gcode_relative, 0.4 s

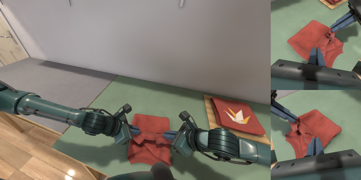R 378 -67 88, 40 55 -73, 86 -51 9, 5. L 370 63 92, 41 -57 -72, -85 -51 -8, 4. Base. Head 11 39. Camera 113 17 535, 76 15 -63, 20 -98 0

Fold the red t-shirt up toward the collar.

T1 G91 G1 X-15.9 Y-0.7 Z-30.9 A-0.7 B-0.2 C3.2 S0.0
T2 G91 G1 X-15.9 Y-0.5 Z-30.7 A0.7 B-0.2 C-3.0 S0.0
